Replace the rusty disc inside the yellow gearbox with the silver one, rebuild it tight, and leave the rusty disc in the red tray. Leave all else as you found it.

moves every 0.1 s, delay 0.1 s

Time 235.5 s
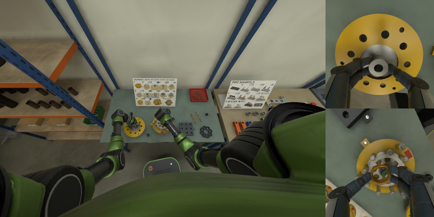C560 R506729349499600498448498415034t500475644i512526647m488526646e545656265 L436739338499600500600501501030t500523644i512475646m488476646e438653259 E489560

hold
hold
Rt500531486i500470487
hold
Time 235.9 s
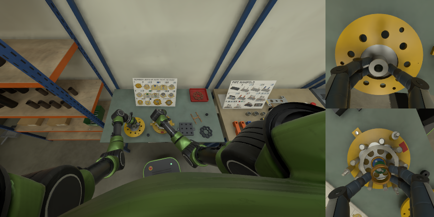C560 R500730348499600498449498414034t500475644i512526647m488526646e543655267 L436739338500600500600500501030t500523644i512475646m488476646e438653259 E489560

hold
R501505499
R502511499
R502517499
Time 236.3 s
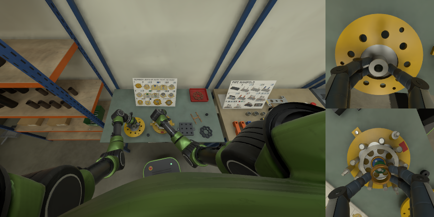C560 R500731348499600498450498414034t500475644i512526646m488526646e543655267 L436739338500600500600500501030t500523644i512475646m488476646e438653259 E489560

R501519499
R501519498
R501517498
R501511498
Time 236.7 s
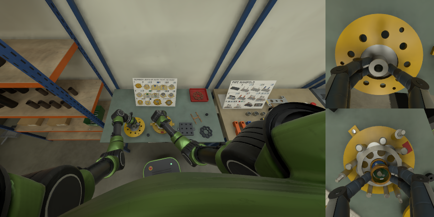C560 R500737348499600498449497414034t500475644i512526646m488526646e542655268 L436739338500600500600500501030t500523644i512475646m488476646e438653259 E489560

R500506499
hold
R500500499
Lt500468484i500529488m500529488
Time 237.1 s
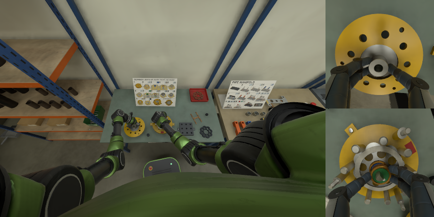C560 R500740348499600498450498414034t500475644i512526646m488526646e541655269 L436739338500600500600500501030t500523644i512475646m488476646e438653259 E489560

hold
Rt500517495i500484495m500484495
Rt500499500i500499500m500499500
Rt500499500i500501500m500501500
Rt500498500i500503500m500503500
Rt500498500i500504500m500504500
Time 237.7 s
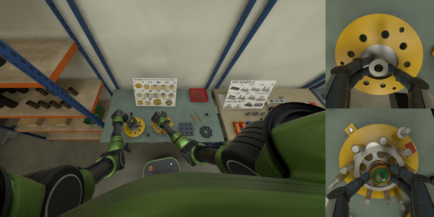C560 R500739348499600498450498414040t500472644i512528647m488529647e542655269 L436739338500600500600500501030t500523644i512475646m488476646e438653259 E489560

Rt500498500
hold
Rt500498500i500502500m500502500
R501494499t500498501
R501485499t500497501
R501474499
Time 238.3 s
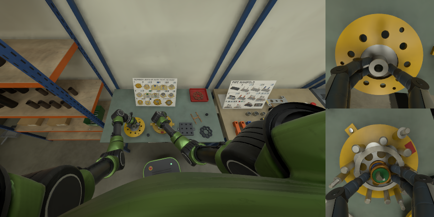C560 R500739348499600498450498414046t500469645i512531647m488532647e542655269 L436739338500600500600500501030t500523644i512475646m488476646e438653259 E489560

R501464499
R510461497500501500500t500491500i500508500m500508500
R524466495500503500500t500483500i500517500m500516500
R543476492499506500500
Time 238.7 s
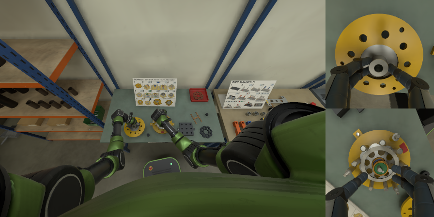C560 R503727348499600498449498414061t500460646i512538647m488538647e545656265 L436739338500600500600500501030t500523645i512475646m488477646e438653259 E489560

R560487489500508500500m500510500
R572496487500509500500
R577501486500510499500
R579503486500510499500
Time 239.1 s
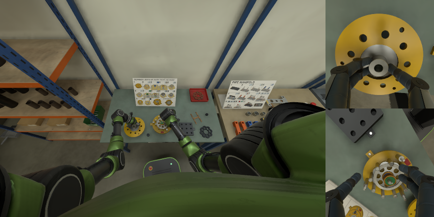C560 R524724344498600498441497419080t500451645i512548647m488548647e553657254 L436739338500600500600500501030t500523644i512475646m488476646e438653259 E489560

R579504486501511499500
R579504485501511499500
R579504485501511499500
R579504485501510499500
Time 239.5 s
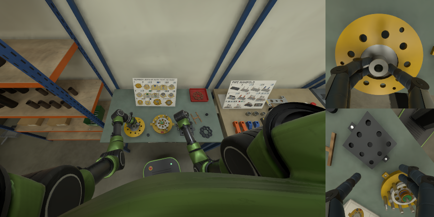C560 R549725340498600498431497427080t500451645i512548647m488548647e555656244 L436739338500600500600500501030t500523644i512475646m488476646e438653259 E489560

R580504486501510499500
R580504486500510499500
R580504486500511498500
R579506486500511498500
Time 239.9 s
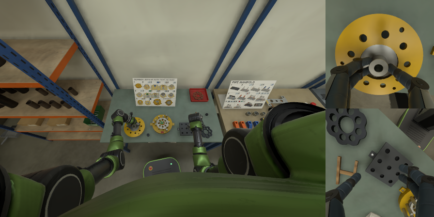C560 R571727336497600499425497434080t500451645i512548647m488548647e552656240 L436739339500600500600500501030t500523644i512475646m488476646e438653259 E489560

R579510486501511498500
R575518487501510498500
R567528488501509498500
R552534490500507499500
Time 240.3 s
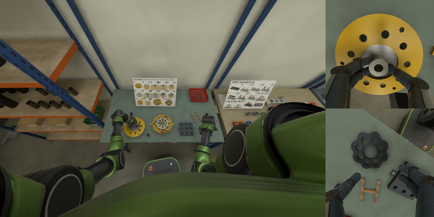C560 R599732331498600500417498445080t500451645i512548647m488548647e549656245 L436739338500600500600500501030t500523644i512475646m488476646e438653259 E489560

R534534493
R518527496
R507516498
hold
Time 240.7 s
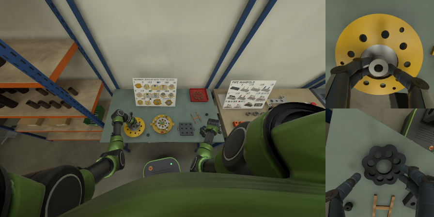C560 R607741330498600499415498448080t500451645i512548647m488548647e551657250 L436739338499600500600501501030t500523644i512475646m488476646e438653259 E489560

hold
hold
R500508499
R500515499
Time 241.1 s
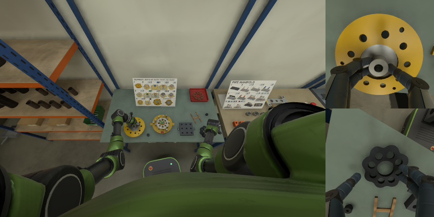C560 R608742330499600499415499448080t500451645i512548647m488548647e552657251 L436739338500600500600500501030t500523644i512475646m488476646e438653259 E489560

R500521499
R500521499
R500515499
hold
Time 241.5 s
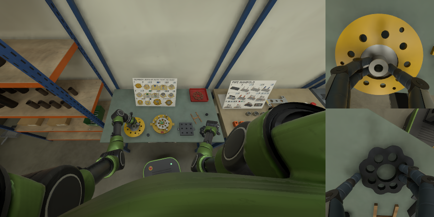C560 R607748330499600499415498448081t500451645i512548647m488548647e553657253 L436739338500600500600500501030t500523644i512475646m488476646e438653259 E489560

hold
Rt500506500i500495500m500495500
hold
Ri500495500
Rt500506500i500495500m500495500
Ri500494500m500495500
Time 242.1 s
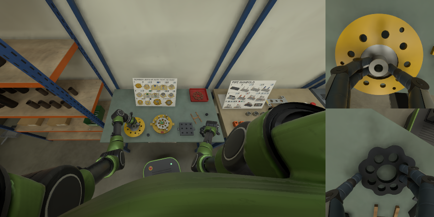C560 R608749330499600500415499448076t500454645i512547646m488547646e553657254 L436739339500600500600500501030t500523645i512476646m488477646e438653260 E489560

Rt500506500
Rt500501500i500499500m500494500
Lt500468485i500530487
Rt500501501
Rt500515499i500488500m500489500
Rt500530495i500477498m500478498
Rt500542488i500467495m500468495
Rm500468495
Ri500466494m500466494
hold
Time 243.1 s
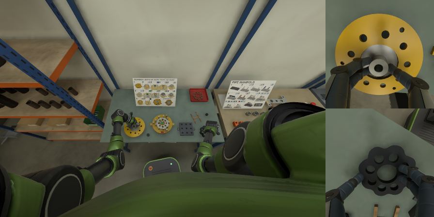C560 R608749330499600499415499448071t500458644i512546646m488546646e553657254 L436739339500600500600500501030t500523645i512476646m488477646e438653260 E489560

hold
R499497498
R499489498
R497478498
R493467501
R480461503500501500500
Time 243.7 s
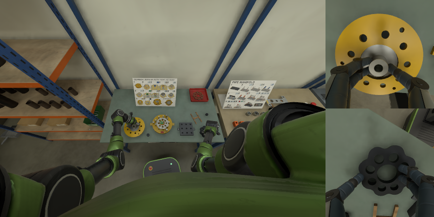C560 R607747330499600499415499448071t500458644i512546646m488546646e552657252 L436739338500600500600500501030t500523645i512476646m488477646e438653259 E489560

R466459505500502500500
R453465508500502500500
R444474509500503500500
R439483510
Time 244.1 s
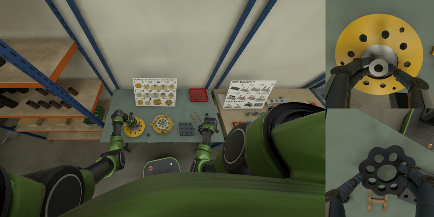C560 R596734332500600499414499449071t500458644i512546646m488546646e550656245 L436739338500600500600500500030t500523645i512476646m488477646e438653259 E489560

R437489510500503501500
R436492511500503501500
R436494511500503501500
R435494512500503501500
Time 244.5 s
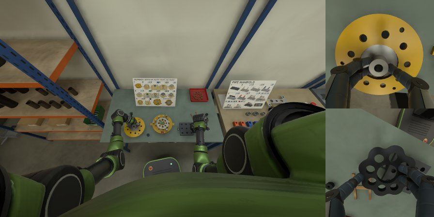C560 R579731335500600499412500452071t500458644i512546646m488546646e552656243 L436739338500600500600500500030t500523645i512476646m488477646e438653259 E489560

R435494512
R434494512500503502500
R435494511
R435494511499503502500
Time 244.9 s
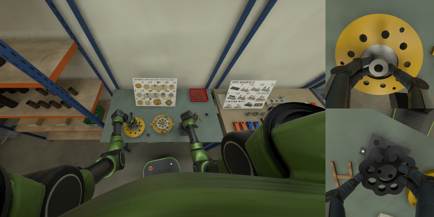C560 R558729339500600500411500454071t500458644i512546646m488546646e554656247 L436739338500600500600500500030t500523645i512476646m488477646e438653259 E489560

R435494511499503501500
R434493511499503501500
R434493511500503501500
R434493511
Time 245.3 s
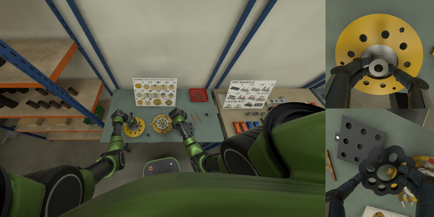C560 R534728344499600499409499458071t500458644i512546646m488546646e551656259 L436739338500600500600500500030t500523645i512476646m488477646e438653259 E489560

R435494511500503502500
R438496511
R443498510499503501500
R456504507
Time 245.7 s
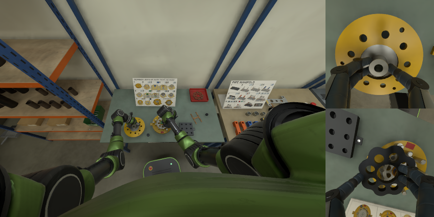C560 R514727348498600500408498461071t500458644i512546646m488546646e543655270 L436739338500600500600500500030t500523645i512476646m488477646e438653259 E489560

R469507504
R484507501
R493503500
hold
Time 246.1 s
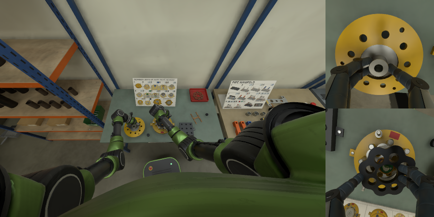C561 R504729349499600499408499462071t500458644i512546646m488546646e538653275 L436739338500600500600500500030t500523645i512476646m488477646e439653259 E489560

hold
R501498499500500501500
hold
R501501499
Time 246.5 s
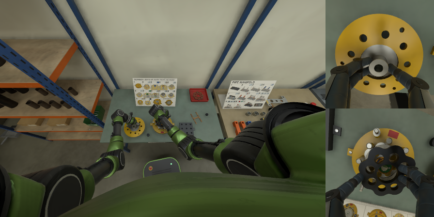C560 R504730350498600499408498462071t500458644i512546646m488546646e538653275 L436739338500600500600500501030t500523645i512476646m488477646e438653259 E489560

R500505498
R500510498
R500513498
R501514498
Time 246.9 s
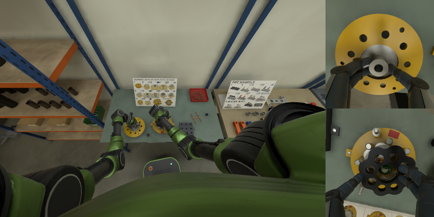C560 R503732349498600499408498462071t500458644i512546646m488546646e537653275 L436739338500600500600500500030t500523645i512476646m488477646e438653259 E489560

R501515498
R501514499
R500513499
R500509499
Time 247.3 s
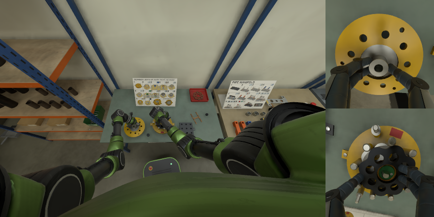C560 R504738349498600499408498462071t500458644i512546646m488546646e536652277 L436739338500600500600500500030t500523645i512476646m488477646e438653259 E489560

R500505499
hold
hold
hold
R501500499t500530494i500474497m500474497
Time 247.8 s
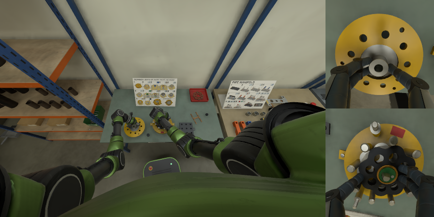C560 R504740349498600499408498462072t500458644i512546646m488546646e536652278 L436739338500600500600500501030t500523645i512476646m488477646e438653259 E489560

Rt500510499i500491500m500491500
Rt500499500i500501500m500501500
Rt500498500i500502500m500502500
Rt500497500i500503500m500503500
Rt500497500i500503500m500503500
hold
Ri500503500m500503500
R500499499 L500497499
R500491499 L500490499
R500482499i500503500m500503500 L501480499
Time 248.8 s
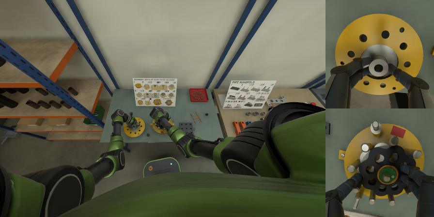C560 R504740349498600499408497462080t500453644i512550646m488550646e536652278 L436739338500600500600500500030t500523645i512476646m488477646e438653259 E489560

R500469499 L506464501
R503462499t500506501i500496500m500496500 L514451502
R514463502500503500500t500514501i500488500m500488500 L532444503
R528470505500506500500i500488500m500488500 L549447505500501501500
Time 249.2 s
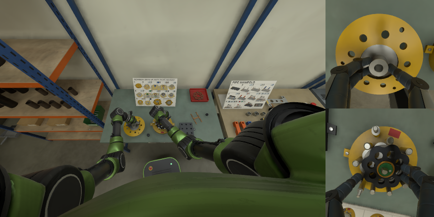C561 R504732349498600499408498462081t500454644i512552646m488552646e538653275 L438731338500600500600500501030t500523645i512476646m488477646e440654256 E489560

R545482511500510499500t500512500i500488500m500488500 L564459509500502501500
R559492516500513499500t500510500i500488500m500488500 L573473510500502501500
R568499518500515499500t500505500i500488500m500488500 L578484511500502501500
R571502519501515499500t500504500i500488500m500488500 L579490511500502501500
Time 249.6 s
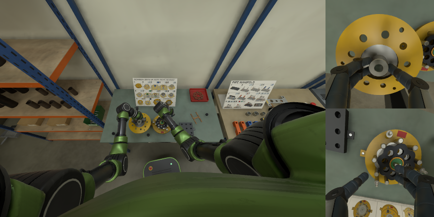C560 R518725353498600499404498472048t500470645i512535646m488536647e543654274 L458717341498600500600502499030t500523645i512476646m488477646e445654256 E489560

R572504519501516499500t500509498i500494499m500494499 L580492510500502501500
R572504518501516499500t500502500i500498500m500498500 L579493510
R573504519500516499500t500507499i500494499m500494499 L576495509501501501500t500468486m500529487
R572504519500516499500t500516494i500485496m500485496 L570499508501502501500
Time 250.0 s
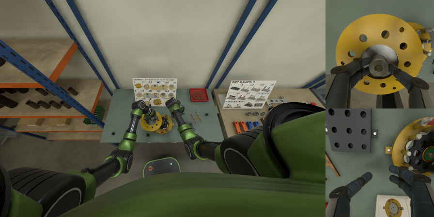C561 R541726360498600500401498490035t500476644i512528646m488528646e547654276 L483716345497600499600503497030t500523645i512476646m488477646e451652261 E489560

R569504518500515498500t500502500i500498500m500498500 L553505506
R564503516501514498500t500493502i500503501m500503501 L535510504
R552502513501511498500 L518508502
R538500509501508499500
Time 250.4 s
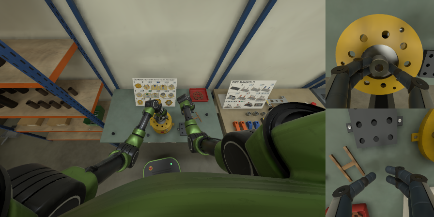C561 R560728365499600499400499505024t500481644i512522645m488522645e550652281 L499718346495600500600505495030t500524645i512477646m488478646e455650266 E489560

R521499504500505499500
R510499501
hold
hold
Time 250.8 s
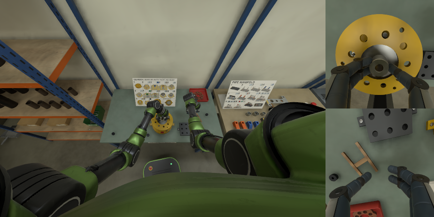C561 R570728367499600500401499512034t500474645i512525646m488525646e553651285 L501720347496600500600504495030t500524645i512477646m488478646e456650267 E489560

hold
hold
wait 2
R498498498
hold
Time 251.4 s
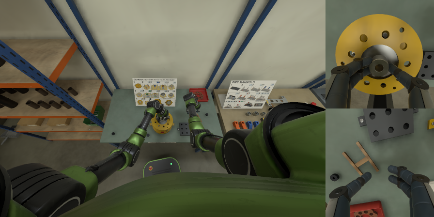C561 R571728368500600500401500512035t500474645i512525646m488525646e553651286 L501720347496600500600504495030t500524645i512477646m488478646e456650267 E489560

R498498498
hold
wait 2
L499499499500501498500
L498502499500503496500
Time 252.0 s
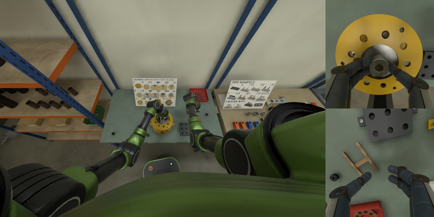C561 R570728367500600500401500512035t500474645i512525646m488525646e553651285 L501720347496600500600504495030t500524645i512477646m488478646e456650267 E489560

L498506499501503495500
L498509499
L498512499500501498500
L499513498
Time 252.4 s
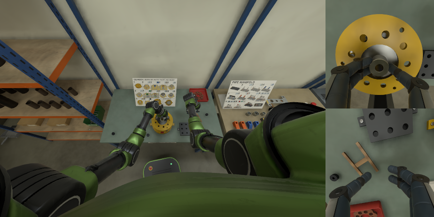C561 R570728367500600500401500512035t500474645i512525646m488525646e553651285 L501723347500600501600500493030t500524645i512477646m488477646e456650267 E489560

L499513498
L499513499
L499512499t500467484
L500511499
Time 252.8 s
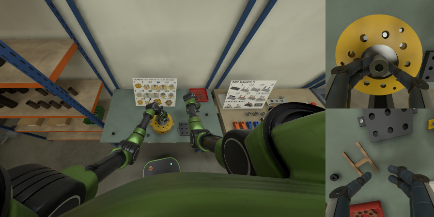C561 R570728367500600500401500512035t500474645i512525646m488525646e553651285 L500729347501600500600499492030t500524645i512477646m488478646e456649270 E489560

L500506498
hold
L499498499
hold
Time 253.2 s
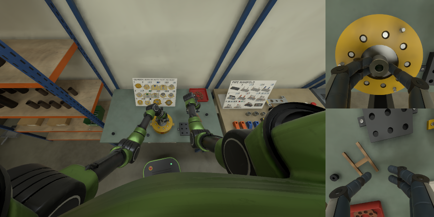C561 R570728368500600500401500512035t500474645i512525646m488525646e553651286 L501732347501600500600499492030t500524645i512477646m488478646e457648270 E489560

hold
hold
R494494496501498500500 L499500499t500482494i500515495m500515495
R486491492501495500500 L499499498t500499500i500501500m500501500
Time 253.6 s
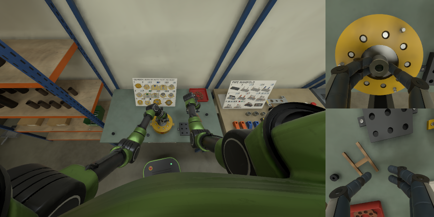C561 R570728368500600500401500512035t500474645i512525646m488525646e553651285 L501733347501600500600499492030t500524645i512476646m488477646e457648271 E489560

R471490485500489500500 L499490498t500501500i500499500m500499500
R457492479500483500500 L497481498
R446495474500478500500 L488474498500498500500
R440497471500476500500 L475473498500494500500
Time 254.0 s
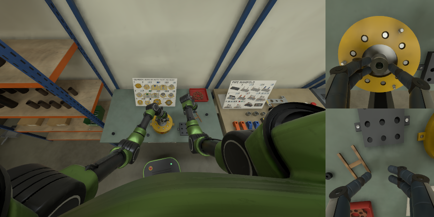C561 R559726362500600500400500496035t500474645i512525646m488525646e550654277 L500728347501600500600499493033t500526645i512475646m488476646e456649269 E489560

R437499469500475500500 L455481497500489500500t500501500m500499500
R435499469500474500500 L437490497500485500500t500501500
R435499469500473500500 L426498496500482500500i500500501
R435499469500473501500 L421502496500481501500
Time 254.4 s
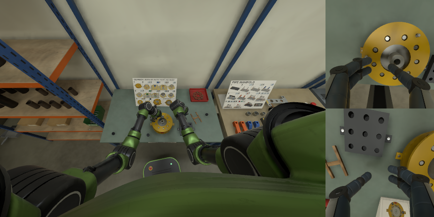C560 R538725353501600500405501468035t500474645i512525646m488525646e548656267 L483724347501600500600499507034t500526645i512475646m488475646e449652262 E489560

R435500469500474501500 L420504496500481501500
R436500469500474501500 L419505496500481501500m500499501
R435499469500474501500 L419505496500481501500
R436499469500474501500 L419505496500481501500
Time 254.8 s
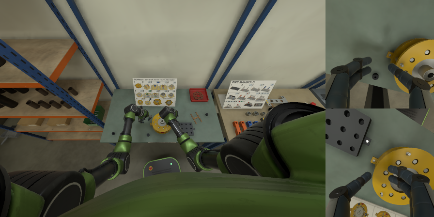C560 R517725344501600501419501442035t500474645i512525646m488525646e548656261 L457725347501600500596499528034t500526645i512475647m488474647e443654256 E489560

R436500469500474501500 L420504497500481501500
R436500469499474501500 L420505496500481501500
R435500469499474501500 L422505496499481501500
R435501469499474501500 L427504496499482501500
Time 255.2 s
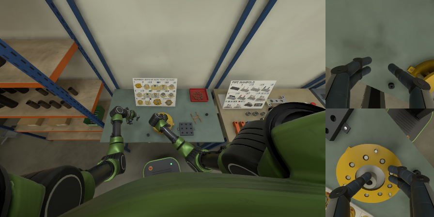C560 R499725336500600500436501423035t500474645i512525646m488525646e547656260 L434727346501600501589499546035t500526645i512475647m488474647e440654256 E489560

R436505469500474500500 L440503497500485501500
R438511470500474501500 L455502498500489501500
R445522473500477501500 L474501498
R454532477500481501500 L487499499500497501500
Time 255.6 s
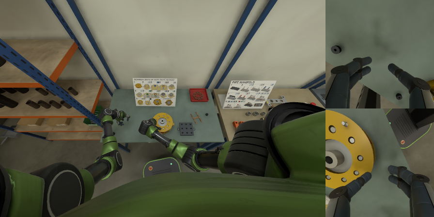C560 R476729325501600501464501407035t500474645i512525646m488525646e541655262 L415728346501600500580499560035t500526645i512475647m488474647e434653258 E489560

R469535485500487501500
R483531491
R494521496
hold
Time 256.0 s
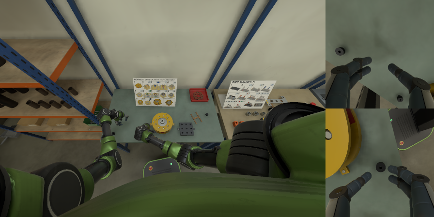C560 R468739321501600501475501403035t500474645i512525646m488525646e534654264 L413728346500600500580500561035t500526645i512475647m488474647e434653258 E489560

hold
hold
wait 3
L502499500
R502500500 L503499500
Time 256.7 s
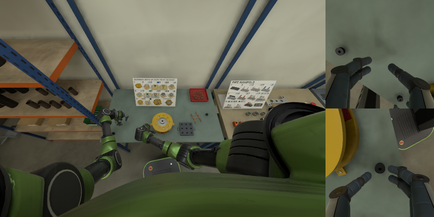C560 R468740321500600500475500403035t500474645i512525646m488525646e534654264 L413728346500600500580500561035t500526645i512475647m488474647e434653258 E489560

hold
hold
hold
R502507499
R502515499
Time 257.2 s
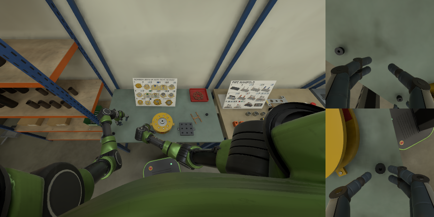C560 R468740322500600500475500403035t500474645i512525646m488525646e534654264 L414728346500600500580500561035t500526645i512475647m488474647e434653258 E489560

R502520499
R501520500
R501514500
hold
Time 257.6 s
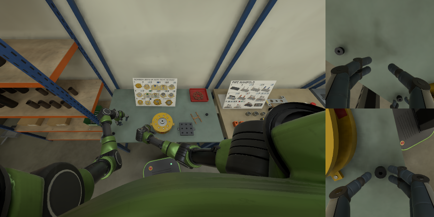C560 R468747322500600500475500403035t500474645i512525646m488525646e532653266 L414728346500600500580500561035t500526645i512475647m488474647e434653258 E489560

R501502499
Rt500504500i500497500m500497500
Rt500505500i500496500m500496500
hold
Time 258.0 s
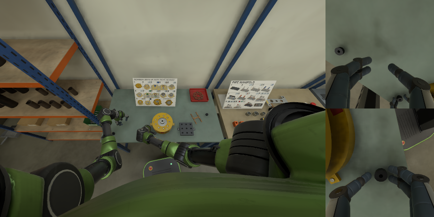C560 R468748322500600500475500403032t500475645i512524646m488524646e531653266 L414728346500600500580500561035t500526645i512475647m488474647e434653258 E489560

Rt500505500i500496500m500496500
Rt500505500i500496500m500496500
Rt500505500i500496500m500496500
Rt500500501i500496500m500496500
